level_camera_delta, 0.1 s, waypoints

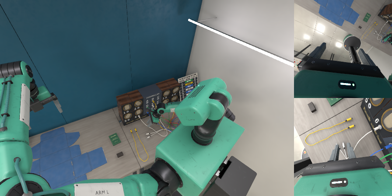R 27 1132 829, -46 88 -8, -18 0 98, 26. L -398 503 397, 0 100 0, 71 0 70, 110. Base. Camera 1283, 1 70 71, 100 -1 0

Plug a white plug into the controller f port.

R498519493500492499500 L500500500 B500500500
